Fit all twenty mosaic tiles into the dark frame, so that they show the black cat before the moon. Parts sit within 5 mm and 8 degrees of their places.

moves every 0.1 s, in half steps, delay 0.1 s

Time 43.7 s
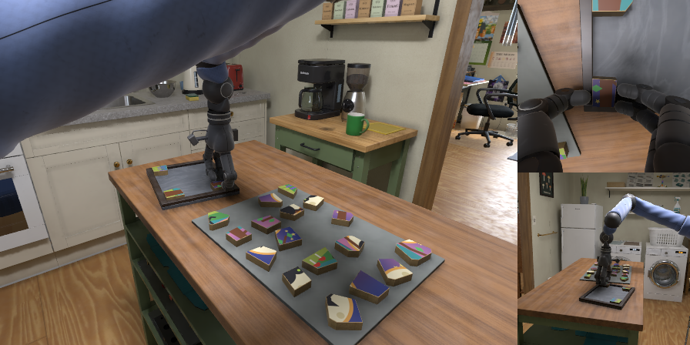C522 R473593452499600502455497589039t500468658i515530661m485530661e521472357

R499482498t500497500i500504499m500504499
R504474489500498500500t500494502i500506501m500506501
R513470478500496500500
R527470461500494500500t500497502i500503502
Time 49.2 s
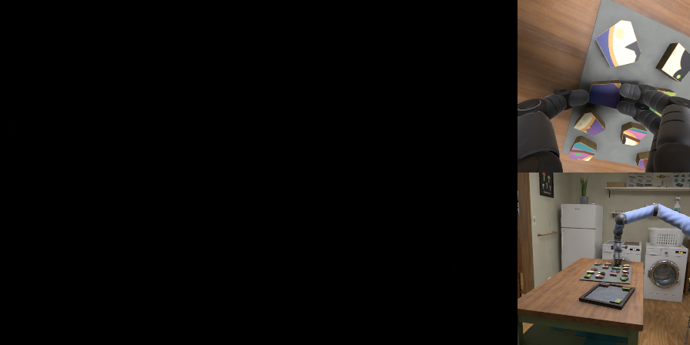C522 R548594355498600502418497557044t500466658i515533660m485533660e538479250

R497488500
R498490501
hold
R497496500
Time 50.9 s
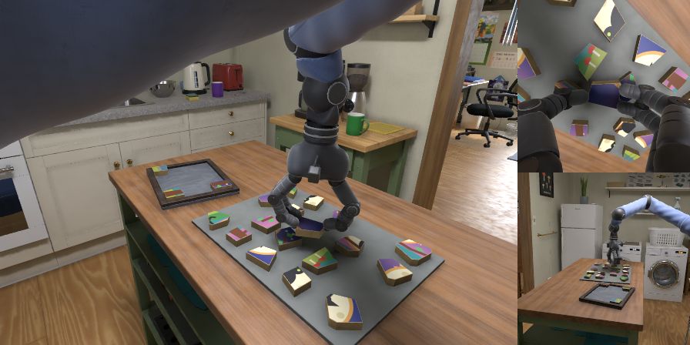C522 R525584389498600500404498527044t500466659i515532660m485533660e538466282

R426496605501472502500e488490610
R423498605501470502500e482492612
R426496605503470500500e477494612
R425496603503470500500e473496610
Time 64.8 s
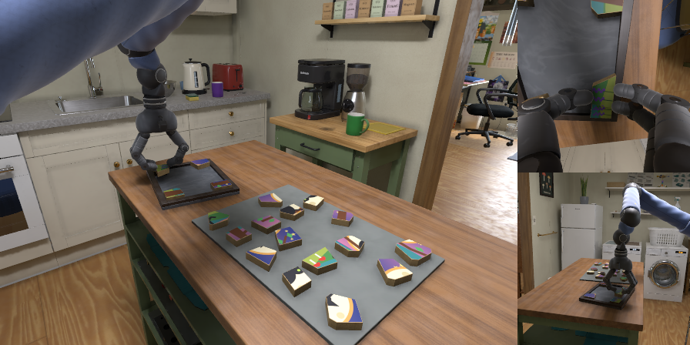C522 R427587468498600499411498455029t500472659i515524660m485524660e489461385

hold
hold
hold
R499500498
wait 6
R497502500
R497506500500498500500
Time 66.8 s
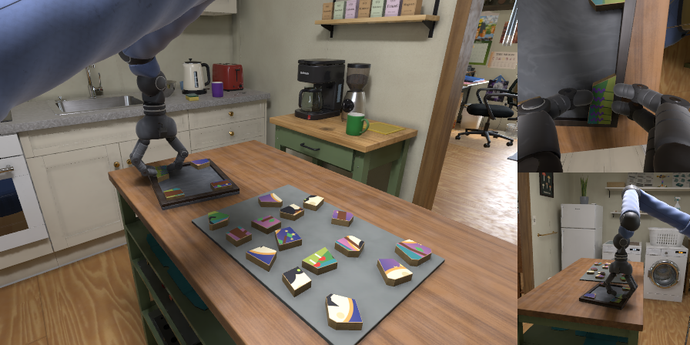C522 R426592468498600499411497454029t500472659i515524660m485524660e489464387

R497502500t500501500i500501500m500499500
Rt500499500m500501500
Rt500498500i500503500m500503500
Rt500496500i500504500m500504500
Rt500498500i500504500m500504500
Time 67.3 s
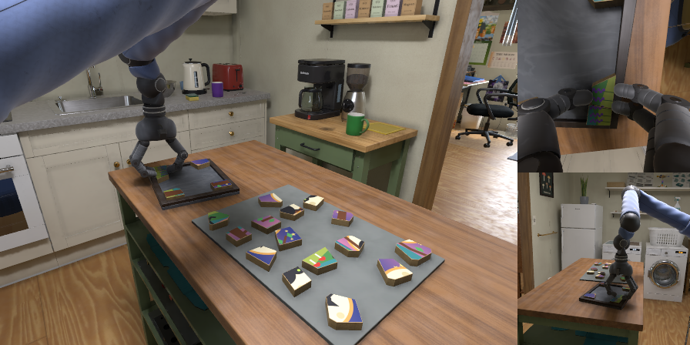C522 R426593468498600499411497454030t500471659i515525660m485524660e489465388

Rm500503500
hold
hold
R497490500
R499482498t500498500i500503500m500503500
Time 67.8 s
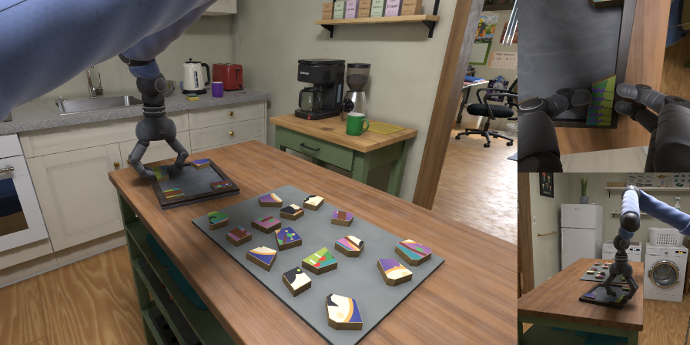C522 R426593468498600499411497454037t500469659i515528660m485529660e489465388

R508474491500504500500
R519468479500508500500
R537470463500514500500e536482459
R554476446500520500500e553486445
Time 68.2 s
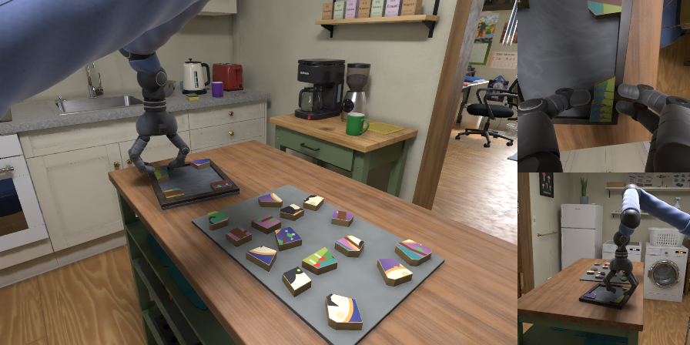C522 R429587465498600499409498458041t500468659i515531660m485531661e493460381

R574486429500528500500e573494425
R591492415500534500500e585504409
R597496410498536501500e587510402
R597498407498536501500e582508396
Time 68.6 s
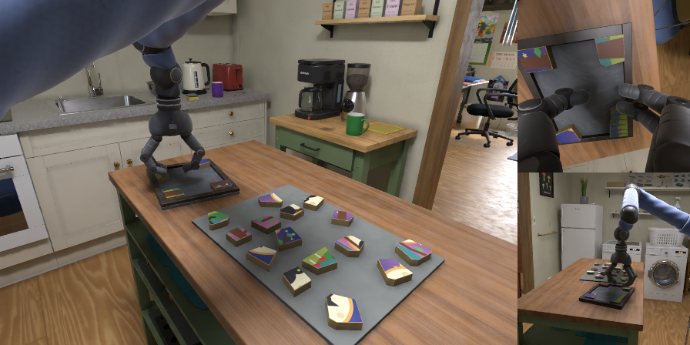C522 R443585451498600500403498476041t500467659i515531660m485531661e506460368

R595498408499534498500e572508397
R594498410499534498500e565512395
R597498410497536500500e562512387
R597498410497536500500e556512384
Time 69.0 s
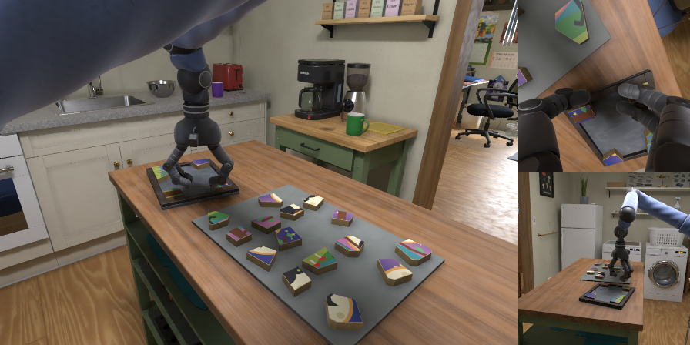C522 R465585431497600501400497502041t500467659i515531660m485531661e523461344

R597498410499536498500e549514382
R597498410499536498500e544514379
R595498408497536500500e538518375
R595498408497536500500e530520378
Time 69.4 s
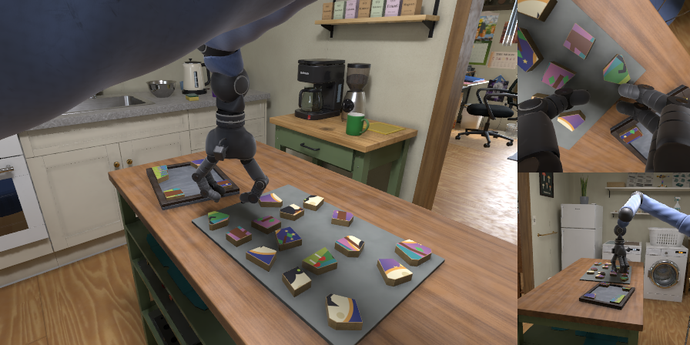C522 R487585411497600502405497530041t500467659i515531660m485531661e534464317

R595498411499536498500e522520381
R595496411499536498500e518522379
R594500410499536498500e514528381
R591504412499534498500e507530391
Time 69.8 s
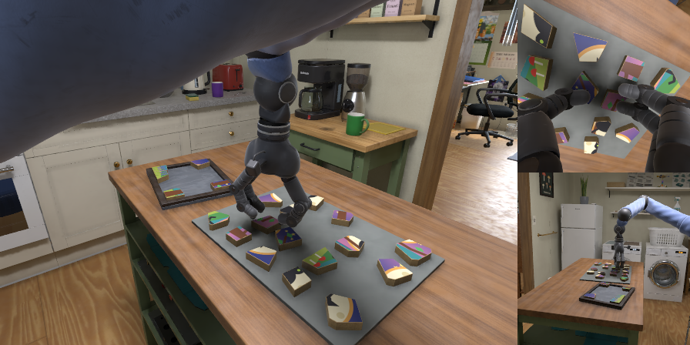C522 R509585391497600502416497555041t500467659i515531660m485531661e539468289

R578506425499528498500e503528411
R563506441499524498500e500522429
R544510460499518498500e501520455
R525510476499510498500e502518477
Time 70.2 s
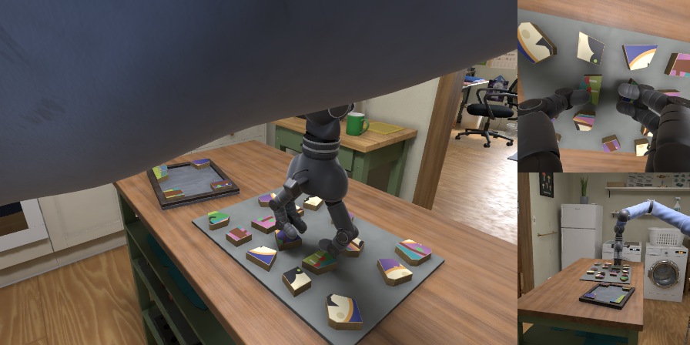C522 R526587374497600503431496572041t500467659i515531660m485531660e540474268

R508510491
R502506499
R498504501499500498500
hold
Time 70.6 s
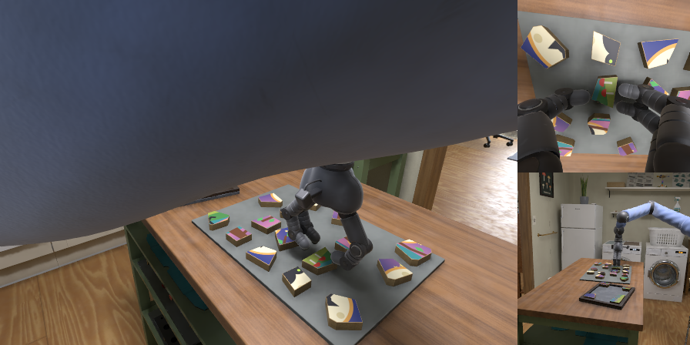C522 R530589371498600502434497575041t500467659i515531660m485531660e540476264

hold
hold
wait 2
R496496501
hold
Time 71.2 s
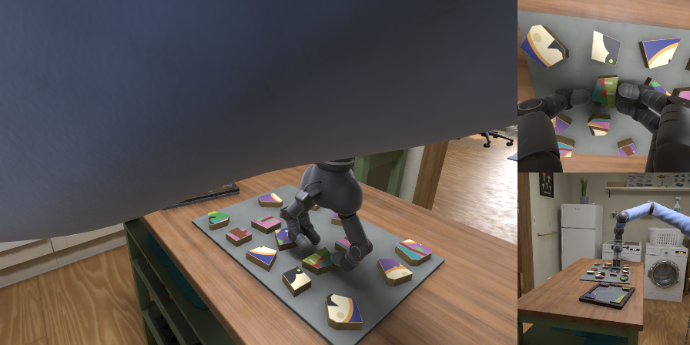C522 R530590371498600502434498575041t500467659i515531660m485531660e540476265

hold
hold
R498506504
R501512507
R501514507
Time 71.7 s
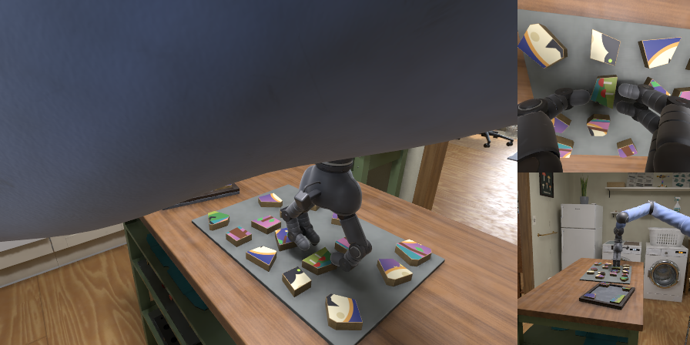C522 R530591371498600502434498575041t500467659i515531660m485531660e540476265

R497510503
R497508500
R497504500
R497500500
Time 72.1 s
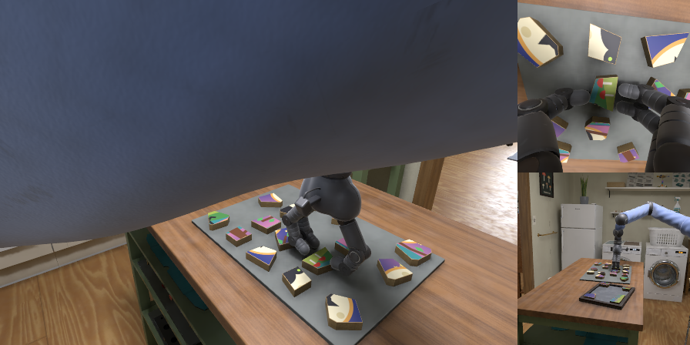C522 R531594372498600502434498575041t500467659i515531660m485531660e541478267

hold
Rt500506500i500496500m500495500
Rt500507500i500495500
Ri500495500m500495500
Rt500499500i500499500m500499500
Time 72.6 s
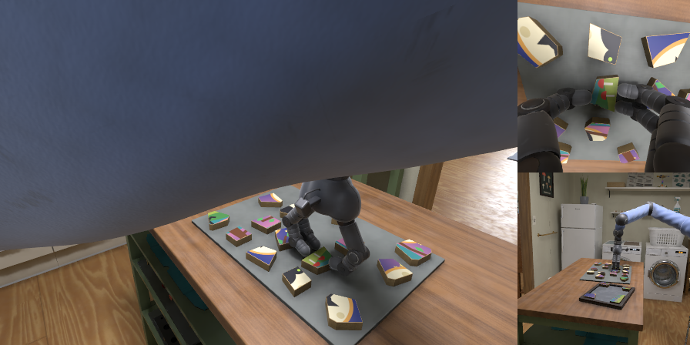C522 R531594372498600502434498575035t500471659i515529660m485529661e541478267

Rt500500498i500498498m500498498
Rt500502497i500497498m500496498
Rt500504497i500496498m500496498
R497496500t500505498i500497499
R497494500m500496499
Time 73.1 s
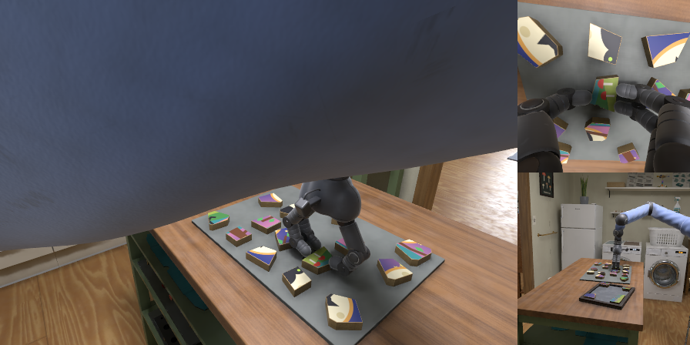C522 R531594372498600502434498575035t500470658i515528660m485528660e541478267

R497490500
R497488500i500496499
R497490500
hold
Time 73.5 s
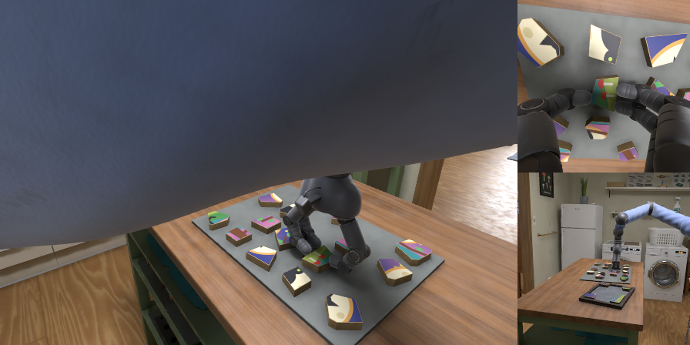C522 R531593372498600502434498575034t500471659i515528660m485528660e541477266

hold
hold
R487480509500496500500t500504499i500497499
R476462518500490500500t500503499m500497499
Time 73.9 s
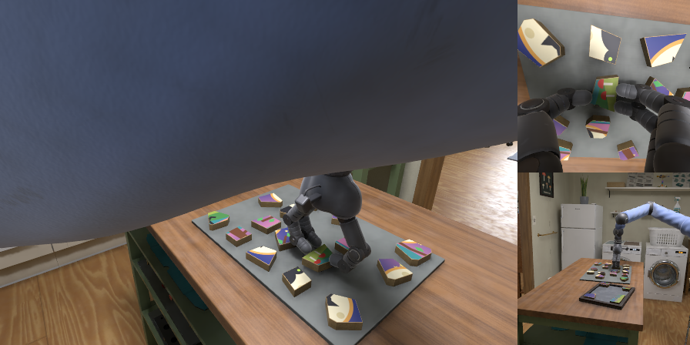C522 R530591372498600502433497574034t500471659i515528660m485528660e541477267

R458458533500484500500i500498499e493470532
R441468548500478500500t500502499m500498499e494470552
R421480565500470500500e497474576
R407490576500464500500e497478595
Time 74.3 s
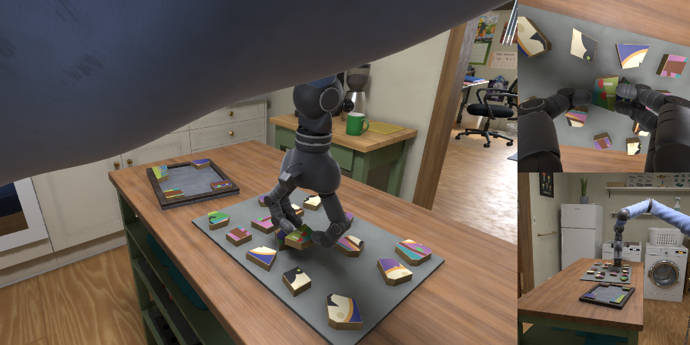C522 R520585380498600502424497565034t500470659i515527660m485528660e540471274

R400494583500460500500i500499499e493480606
R397496582500460500500e488482610
R397498580500460500500i500499500e484484608
R399498578501460502500e480488609
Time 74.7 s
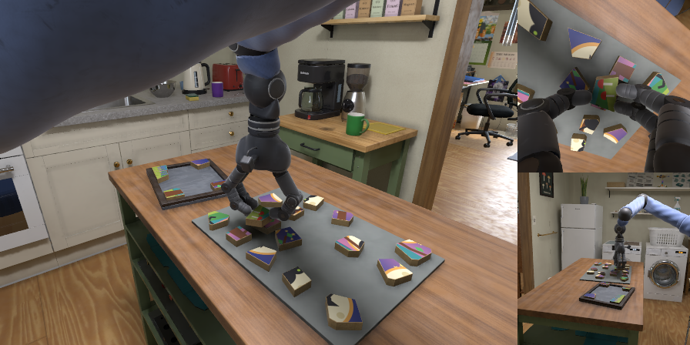C522 R499584398498600500408498540035t500470659i515528660m485528660e537465297

R400498580501460502500e476490607
R401496581501462502500e469490608
R401496581501462502500e463492608
R400496580501460502500e457494607
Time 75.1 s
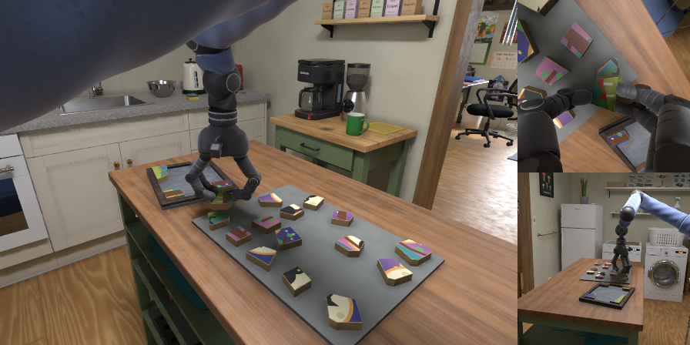C522 R475584418498600500400498507034t500470659i515527660m485528660e528460330

R400498580501460502500e452496607
R398498581501462502500e445498605
R400500580502462499500e441498603
R403502577502462499500e437500598
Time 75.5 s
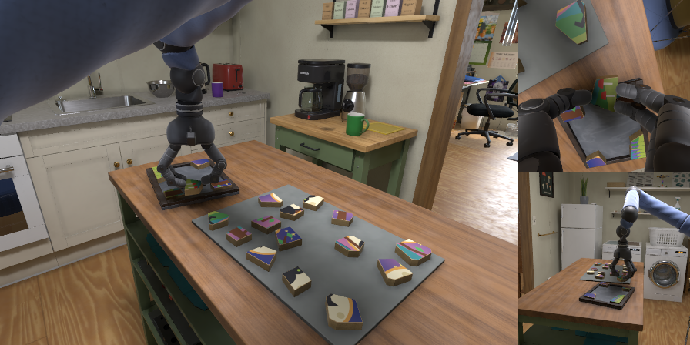C522 R456584434497600499402497481034t500470659i515527660m485528660e519459348

R417502566501468502500e444502579
R435504553501474502500
R455502536503482500500
R470504523503488500500
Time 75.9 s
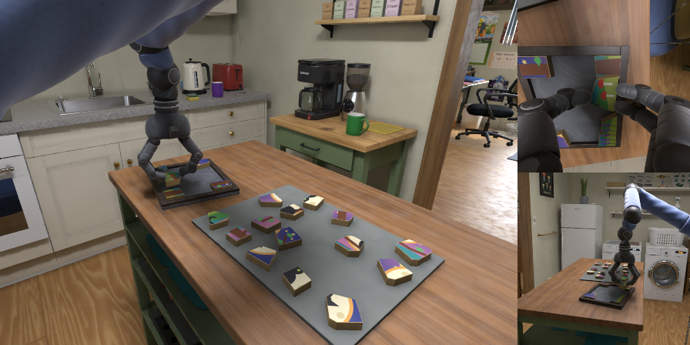C522 R440585447498600498409497459034t500470659i515527660m485528660e505458367

R485506510
R494506502
R497504500
R497502500
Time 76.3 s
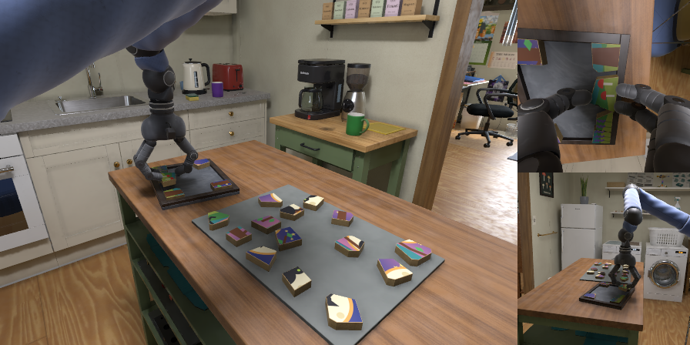C522 R437587450498600499410498455034t500470659i515527660m485528660e503459371

hold
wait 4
R499500498
hold
hold
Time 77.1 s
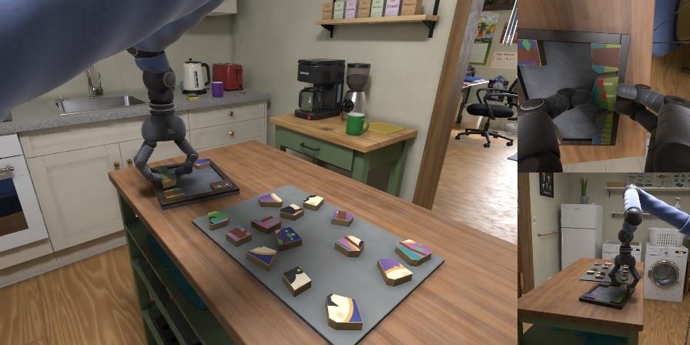C522 R437587449498600499410498456034t500470659i515527660m485528660e503460371

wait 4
R498504501
R498508501
R497510500
R497512500
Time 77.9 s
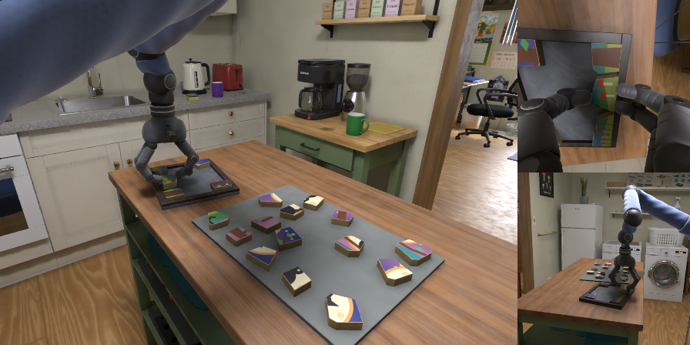C522 R437589449498600499410497456034t500470659i515527660m485528660e503461371

R497510500
R497508500
R496506495
R495508491
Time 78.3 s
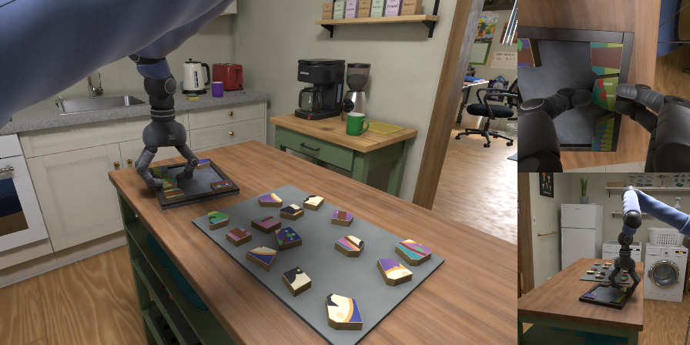C522 R437591449498600499410498456034t500470659i515527660m485528660e504462372

R495508494
R496506498t500501500m500499500
R497502500
R497498500t500499500i500501500m500501500
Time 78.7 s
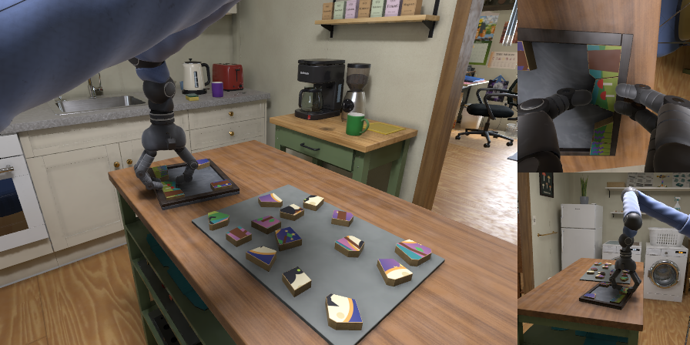C522 R437593448498600499410498456034t500470659i515527660m485528660e504464372

Rt500498500i500503500m500503500
Rt500497500i500504500m500504500
hold
hold
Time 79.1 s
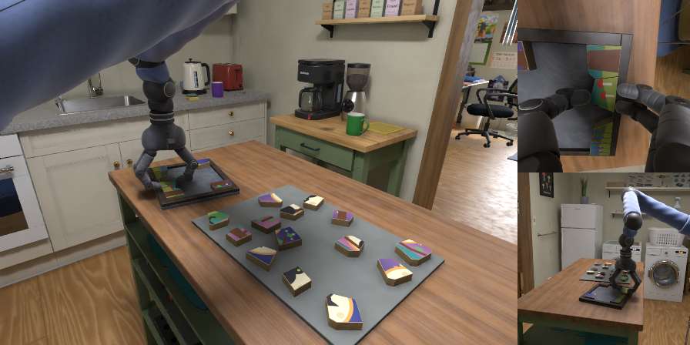C522 R437593448498600499410498456040t500468659i515530660m485530660e504464372

hold
R497492500
R500484500t500497500i500503500m500503500
R507474496500502500500e501482486
R522468492500504500500m500502500
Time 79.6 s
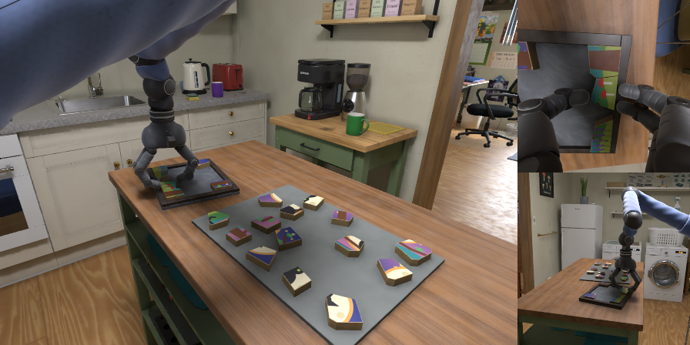C522 R437591448498600499410498456044t500466659i515532660m485533660e504463372

R542468485500508500500
R566476478500514500500
R589486469499518498500
R608492463497520500500e553502426
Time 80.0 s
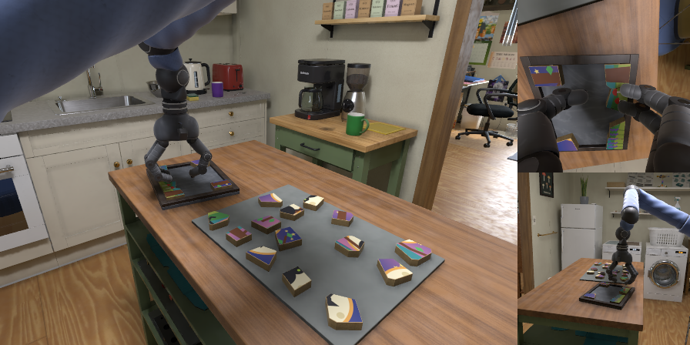C522 R449585444498600500407498463047t500464659i515534660m485534660e509459363

R615494462500522500500e553504421
R617496461500524500500e552508419
R611498461499522498500e547510423
R614500461499522498500e541512428
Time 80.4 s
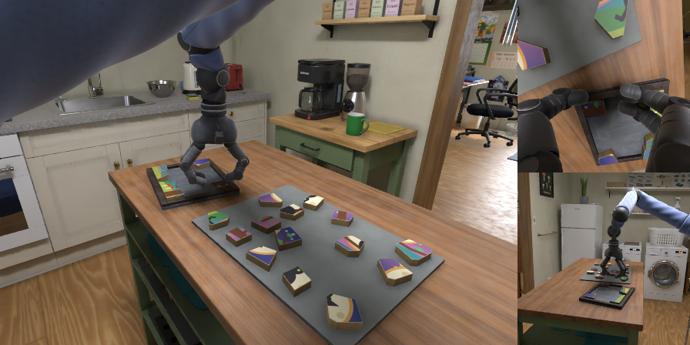C522 R475585436497600500402497479047t500464659i515534660m485534660e521460345

R615498463499524498500e538512428
R617498461499524498500e534514429
R614498461500522497500e530514433
R614498461500522497500e526514438
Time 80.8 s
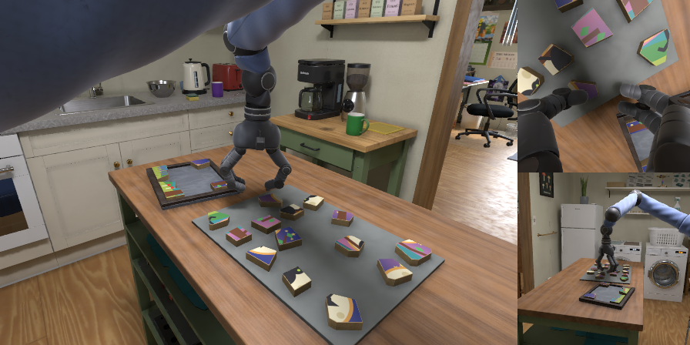C522 R501585427497600500400497497047t500464659i515534660m485534660e529462329

R615496462499522498500e523514441
R615498462499524498500e521516445
R615500462500524497500e518516453
R612502462500522497500e516516457
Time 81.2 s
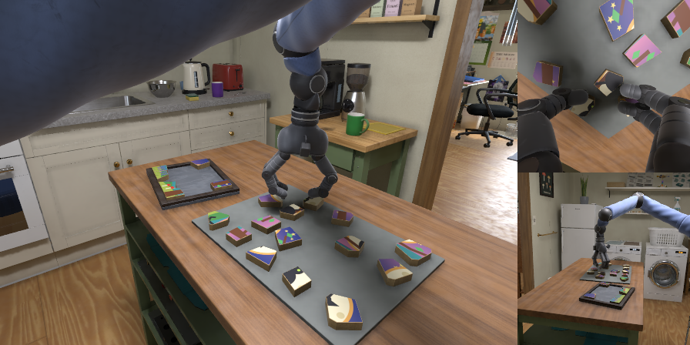C522 R526585419497600500401497514047t500464659i515534660m485534660e534465315

R598506467499518498500
R576508475499514498500
R550510484500510497500
R528510489500506497500
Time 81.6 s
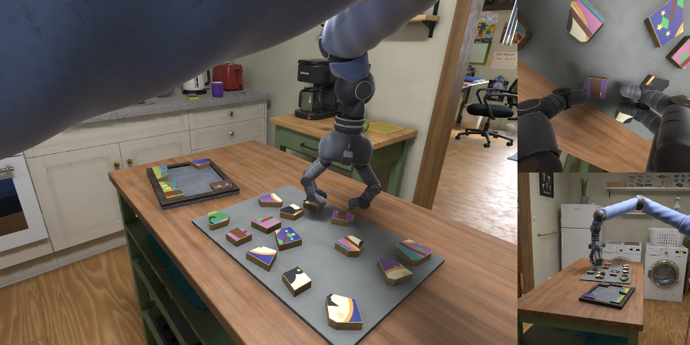C522 R547587412497600500404497527047t500464659i515534660m485534660e537468307

R512508495500504497500
R500504500
R496502501
R497500500
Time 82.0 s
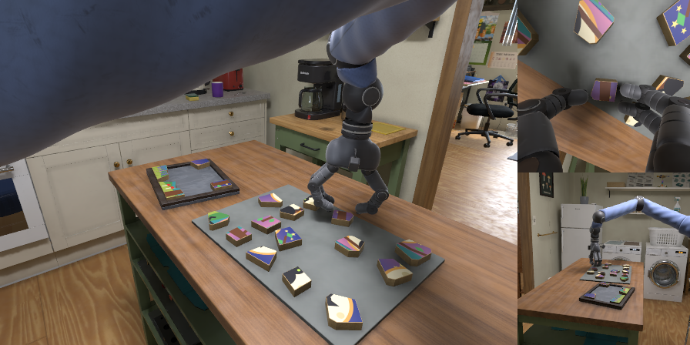C522 R549589411498600501404497529047t500464659i515534660m485534660e538470306

R497500500
hold
hold
hold
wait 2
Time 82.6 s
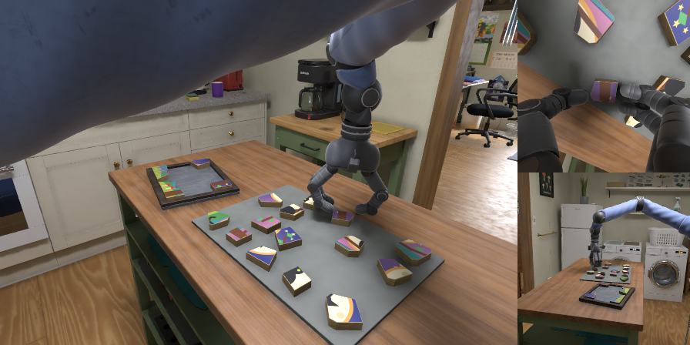C522 R549590411498600501404498529047t500464659i515534660m485534660e539470306

R496496501
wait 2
R498496501
hold
R497498500
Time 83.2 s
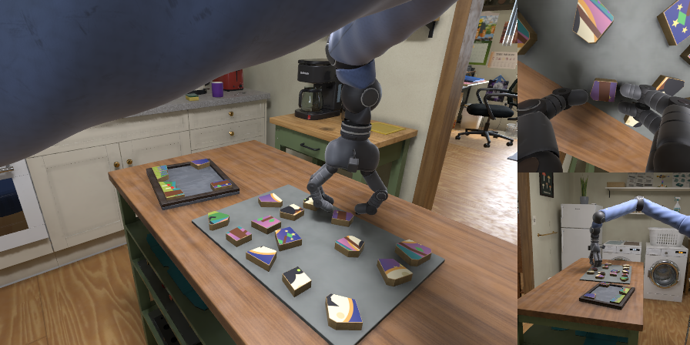C522 R549590411498600501404498529047t500464659i515534660m485534660e539470306

R497504500
R500510500
R500514500
R498512501
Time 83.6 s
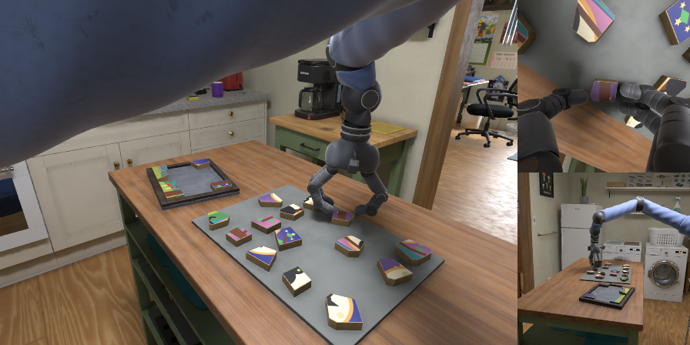C522 R550591411498600501404498529047t500464659i515534660m485534660e539471306

R496508501
R496502501e500502506
R497498500500500500500
hold
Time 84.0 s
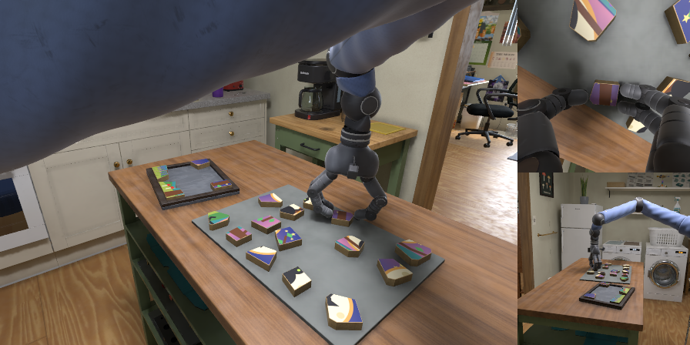C522 R550594411498600501404498529047t500464659i515534660m485534660e539472307

R497498500
Rt500503500i500496500m500495500
Rt500511500i500490500
Ri500495500m500495500
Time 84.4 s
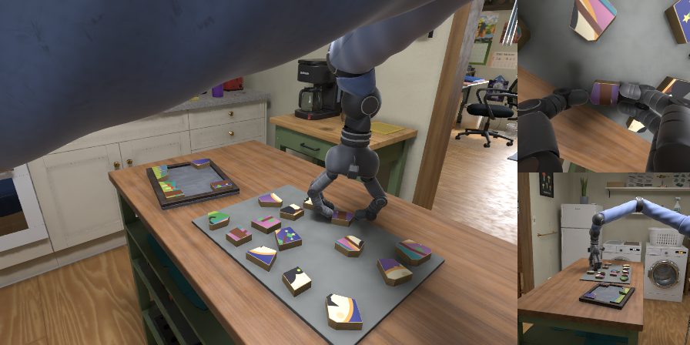C522 R550594411498600501404497529043t500466659i515532660m485532660e539472307

Rt500505500i500495500m500495500
Rt500500498i500498498m500497498
Rt500502497i500496498m500495498
Rt500504496i500496497m500495497
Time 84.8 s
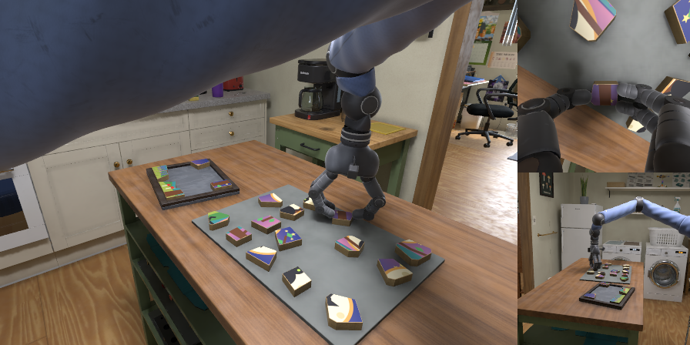C522 R550594411498600501404497529038t500469660i515529660m485530661e539472307

Ri500497498
Rt500506498i500496499
hold
R497494500
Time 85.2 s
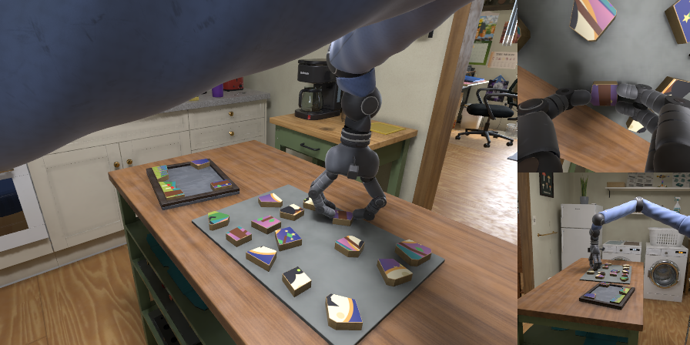C522 R550594411498600501404497529038t500469659i515528660m485530660e539472307

R497490500
R497488500
R497490500
hold
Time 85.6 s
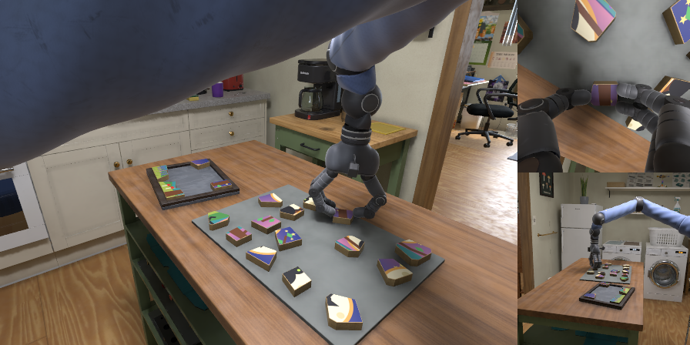C522 R550592411498600501404497529038t500469659i515528660m485530660e539471307

hold
hold
R488478505500494500500t500505498i500497499m500496499
R474462509500484500500t500504498
R455458518500470500500m500497499
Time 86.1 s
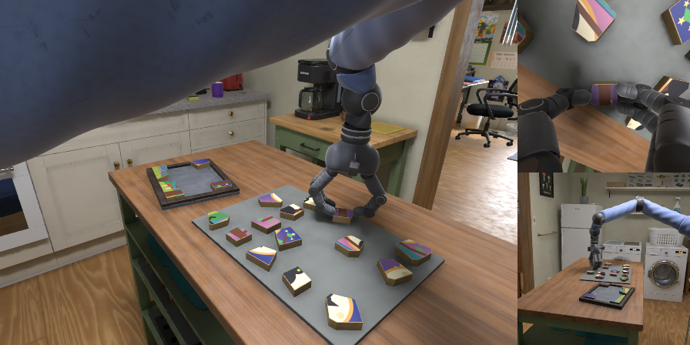C522 R549591412497600501404497527038t500469659i515528660m485530660e538470307

R437468525500456500500t500503498i500498499e482470531
R416482534499440498500t500503499
R399490541499428498500
R390496544500422500500
